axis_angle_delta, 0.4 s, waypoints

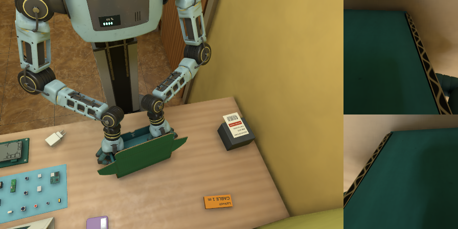R 447 -172 10, 47 -24 -85, 11 97 -21, 4, tips 19 -10 108, 19 11 104, -19 12 105, -19 -8 110. L 444 61 13, 45 12 -88, -7 99 10, 4, tips 19 10 106, 19 -11 106, -19 -11 106, -19 9 107. Base. Camera 767 -147 915, -43 28 -86, 39 92 11

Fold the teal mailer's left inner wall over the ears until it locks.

right position: 0.0 0.1 -0.1; rotation: -0.26 -0.62 0.74 0.1; gripper: 0.0; thumb: 0.0 0.3 -0.2; index: 0.0 -0.4 -0.2; middle: 0.0 -0.5 -0.2; ring: 0.0 0.7 -0.5
left position: -0.1 -0.1 -1.1; rotation: 0.11 -0.79 -0.60 0.7; gripper: 0.7; thumb: 0.0 0.1 0.0; index: 0.0 -0.2 0.1; middle: 0.0 -0.2 0.1; ring: 0.0 -0.4 -0.3
base: 0.0 0.0 0.0
